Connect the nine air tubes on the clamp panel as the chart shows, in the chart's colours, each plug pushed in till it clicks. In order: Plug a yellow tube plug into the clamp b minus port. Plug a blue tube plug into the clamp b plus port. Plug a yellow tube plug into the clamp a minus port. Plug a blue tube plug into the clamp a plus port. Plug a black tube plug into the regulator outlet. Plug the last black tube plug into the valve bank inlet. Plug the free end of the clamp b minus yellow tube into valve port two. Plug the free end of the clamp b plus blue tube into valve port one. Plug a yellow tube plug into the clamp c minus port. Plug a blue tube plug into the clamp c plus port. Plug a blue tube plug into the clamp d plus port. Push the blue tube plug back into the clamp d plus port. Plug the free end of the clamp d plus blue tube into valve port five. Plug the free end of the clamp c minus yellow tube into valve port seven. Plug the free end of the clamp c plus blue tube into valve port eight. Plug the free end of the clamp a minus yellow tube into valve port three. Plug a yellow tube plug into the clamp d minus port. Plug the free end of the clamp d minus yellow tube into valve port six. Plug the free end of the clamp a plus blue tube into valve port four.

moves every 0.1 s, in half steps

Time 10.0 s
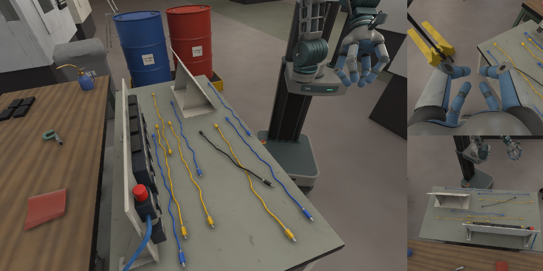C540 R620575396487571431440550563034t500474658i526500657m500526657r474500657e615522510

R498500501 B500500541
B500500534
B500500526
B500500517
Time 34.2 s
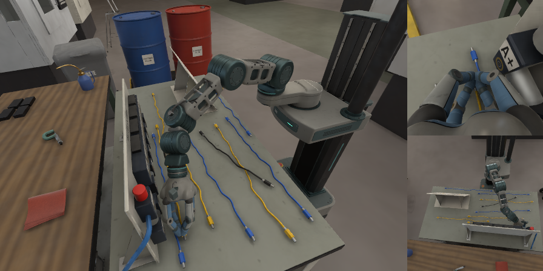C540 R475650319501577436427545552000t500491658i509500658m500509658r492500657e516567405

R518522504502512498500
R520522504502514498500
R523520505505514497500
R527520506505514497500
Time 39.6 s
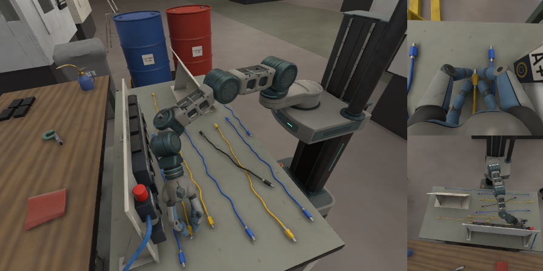C540 R481652322521578441415544527022t500480657i521500657m500521658r479500658e511578404

R500502500t500505500i495500500m500495500r506500500
Rt500505500i495500500m500494499r506500499
Rt500505500i495500500m500493499r507500499
R500500498t500505500i495500500m500492499r508500499
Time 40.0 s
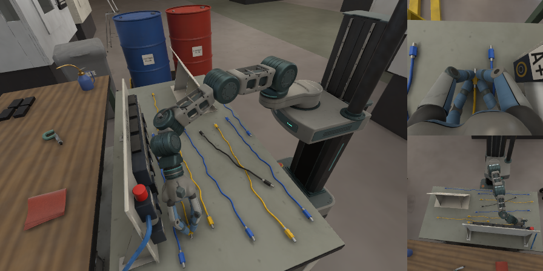C540 R481652322521578441415544527013t500487658i515500658m500519659r481500659e511578404

Rt500505500i495500500m500492499r509500499
Rt500505500i495500500m500490498r510500498
Rt500505499i494500499m500489497r512500497
Ri493500499m500487497r513500497
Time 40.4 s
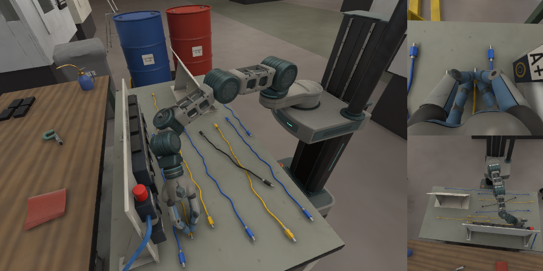C540 R481651322521578441415544527009t500491659i512500659m500519661r482500661e511578404

R502500498i495500498m500490496r510500496
R502496498t500510495i485500492m500480490r521500489
R500492498t500519489i472500482m500466479r534500479
R500482500t500527482i461500470m500455467r546500466
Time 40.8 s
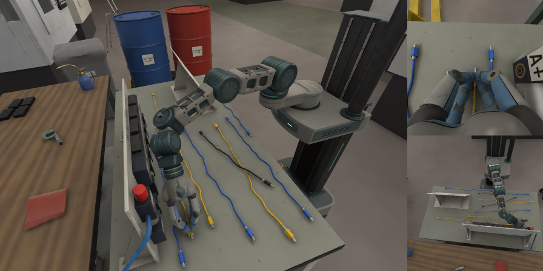C540 R481651321521578441415544527006t500492658i510500659m500517661r483500661e511577404

R500474502t500527481i460500468m500454465r547500464
R500468502m500455465
R500470500t500526481
R500480498i460500467m500462469r544500465
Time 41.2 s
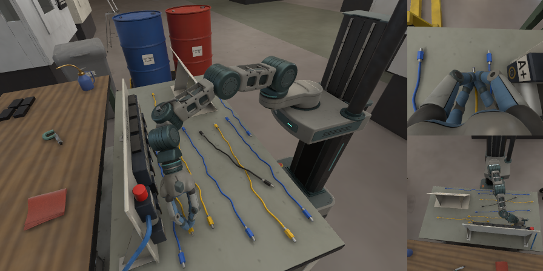C540 R481645322521578441415544527000t500494657i510500659m500509658r486500660e512574405

hold
Rr544500465
hold
hold
R503494515498510500500t500522484i464500472m500467474r539500470e504464528
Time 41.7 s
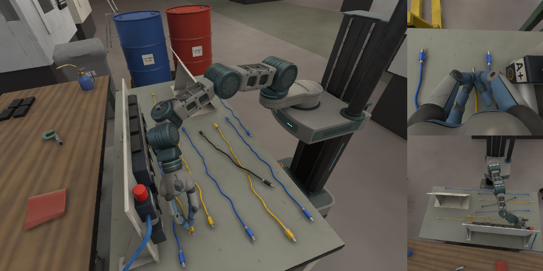C540 R481644321521578441415544527000t500494657i510500659m500509658r486500660e512574405

R506488532498522498500t500506493i483500486m500485488r521500484e514430548
R506480548498528500500t500488499i507500497m500508498r497500495e523418556
R508482549498530500500t500485500i516500499m500517500r488500497
R509484547498530500500t500483503m500518502r487500499
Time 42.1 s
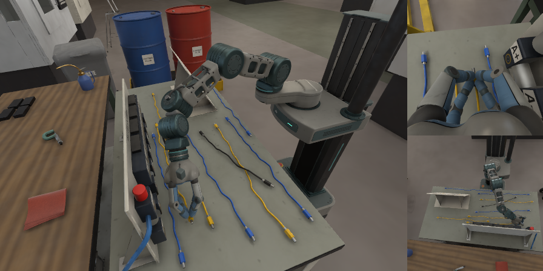C540 R482641329511577437421546541012t500484656i516500656m500516656r483500656e516559415

R506482548496530499500t500489502
R509482547496530501500m500504501r496500501
R509484545498530502500
R507486536500524500500r501500500
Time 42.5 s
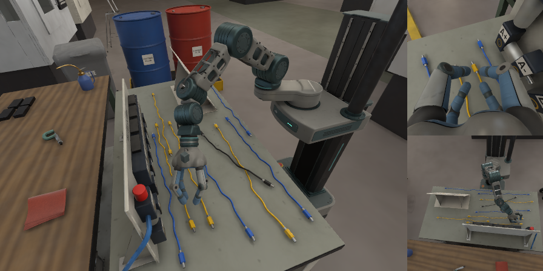C540 R483637339496575434432547557035t500474658i526500657m500527658r473500658e523546424

R504490528500518500500
R503494517500510500500
R502496511500506500500
hold
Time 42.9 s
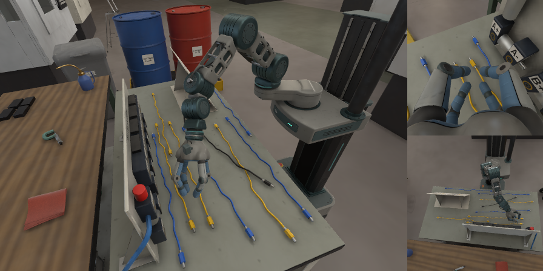C540 R483636343490574434438547562034t500473658i526500657m500527658r474500657e526542426

R500500502500502500500
hold
hold
hold
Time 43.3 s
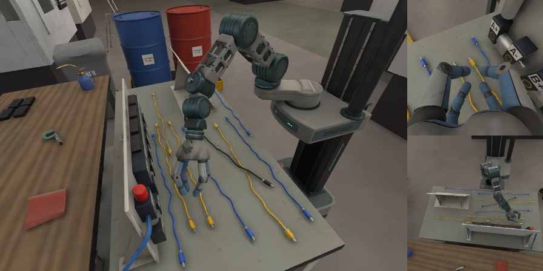C540 R483636344489574434438547563034t500473658i526500657m500527658r474500657e527542427

R498506489500490500500
R498510479502478498500
R496514471504470499500
R494514468502468500500
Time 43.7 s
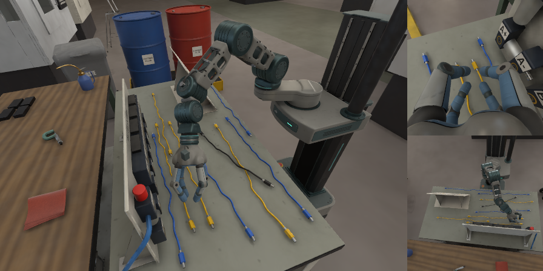C540 R483638339500576435429546553034t500473658i526500657m500527658r474500657e523547424

R495514466502466500500
R493516466502466500500
R493516466502468500500
R494516468502468500500
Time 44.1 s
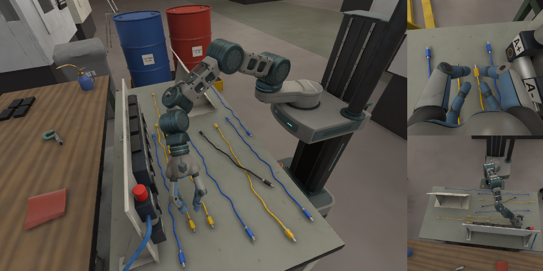C540 R482641332515577438418545535034t500473658i526500657m500527658r474500657e515558417

R494516468502468500500
R496522471502472500500
R501534476502482500500
R503540484500492500500
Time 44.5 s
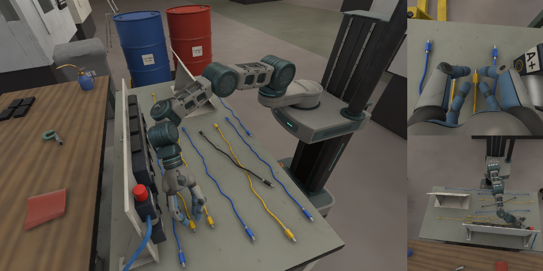C540 R482647327526578443413544522034t500473658i526500657m500527658r474500657e510574408

R502536490
R499526496
R498514498500500500500
hold
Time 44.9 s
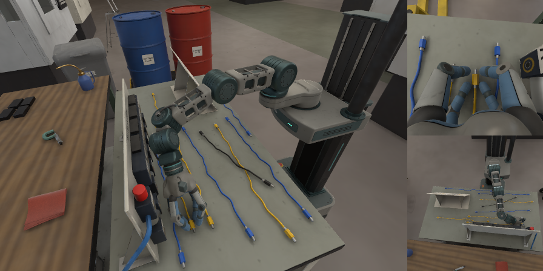C540 R482652326526578443413545521033t500473658i526500657m500526657r474500657e510579406

hold
hold
Rt500506500i496500500m500495500r504500500
R500504500
Rt500506500i496500500m500495500r504500500
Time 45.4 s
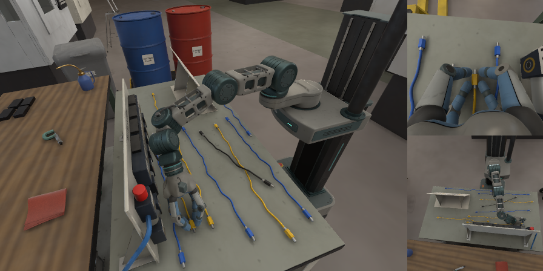C540 R482652326526578443413545521024t500479658i523500657m500522657r477500657e510580406

R500504500t500506500i495500500m500495500r504500500
Rt500506500m500495500r504500500
Rt500506500i495500500m500494500r504500500
Rt500506499i495500500m500494499r505500500
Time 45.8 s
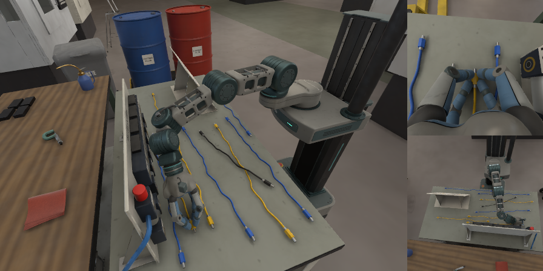C540 R482652326526578443413544521014t500486658i518500657m500519659r479500658e510580406

Rt500506500i495500500m500493499r506500500
Rt500505500i495500500m500492499r507500499
R502502498t500505500i495500500m500491498r508500499
R502502498t500504500i495500500m500490498r509500499
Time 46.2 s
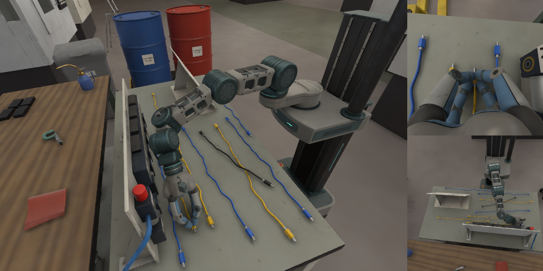C540 R482652326526578443413544521008t500491658i514500658m500518660r480500660e510580406

Ri494500499m500489497r510500498
R502502498t500503499i493500499m500488497r511500497
R503502496i492500499m500487497r513500497
R503498496m500488496
R503492496t500504498i493500497m500487494r512500495
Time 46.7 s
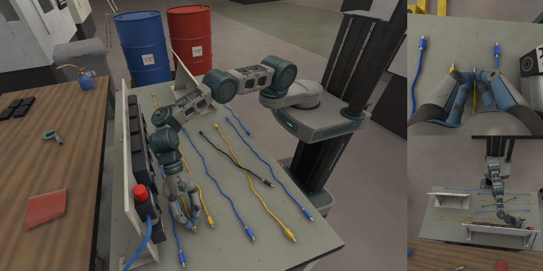C540 R482651326526578443413544521007t500492659i512500660m500518663r481500662e510579406

R502484498t500506497i490500494m500483492r515500492
R500474500t500509495i486500492m500479490r520500490
R500468500t500513493i480500488m500473486r526500486
R500468500t500513492i478500487m500472484r528500485
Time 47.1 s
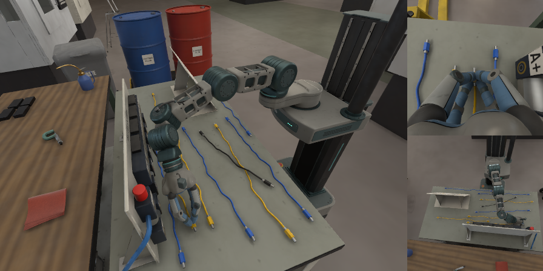C540 R482647326526578443413545521004t500493658i511500659m500516662r481500661e510576406

R500480500
Rt500514492m500478487r525500486
R500500500t500514493r525500486
hold
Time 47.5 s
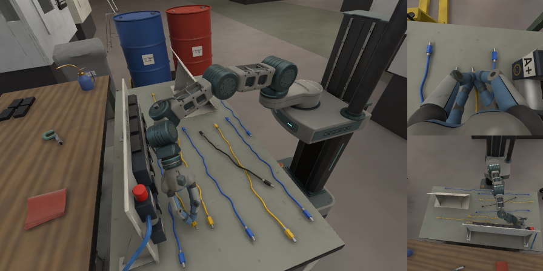C540 R482644326526578443413545521000t500494658i511500659m500510659r484500661e510575406

hold
Rm500479487
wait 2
R500514500
R500528500
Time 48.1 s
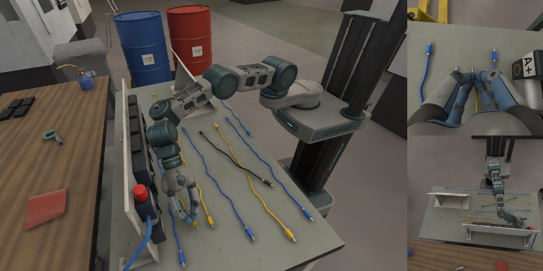C540 R482645326526578443413545521000t500494658i511500659m500510659r483500661e510576406

R500534500
R500530500e498524502
R500518500
hold
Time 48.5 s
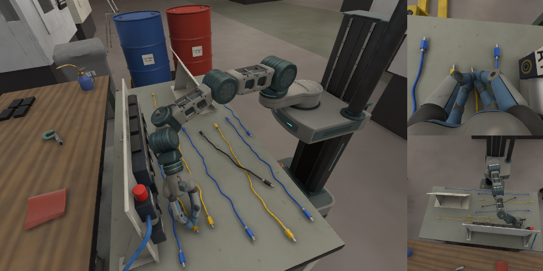C540 R482650326526578443413545521000t500494658i511500659m500510659r483500661e510580406

hold
hold
hold
Rt500512493i480500489m500481489r524500487
Rt500501496i491500493m500493493r513500491
